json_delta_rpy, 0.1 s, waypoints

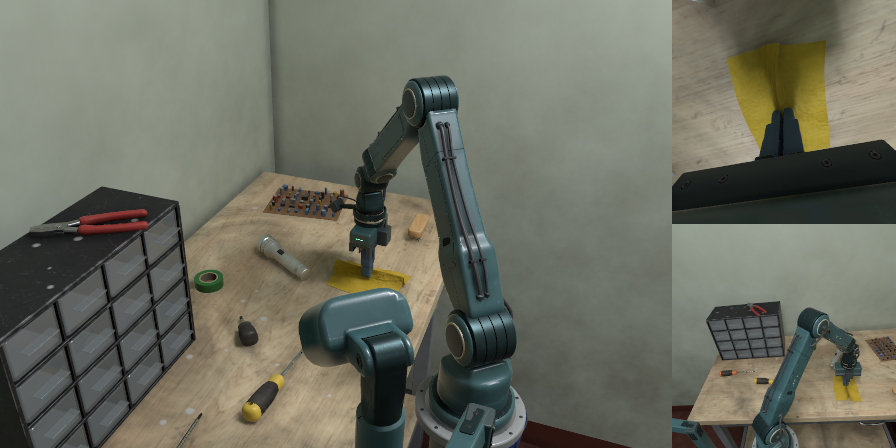R 281 -326 30, 0 0 -100, -4 -100 0, 2. Camera -58 804 804, 30 -82 -49, -94 -35 1

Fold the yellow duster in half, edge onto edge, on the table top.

{"arm": {"position": {"x": -1.1, "y": -8.2, "z": 34.2}, "rotation": {"roll": -0.2, "pitch": -0.1, "yaw": 0.7}, "grip": 0.00}}
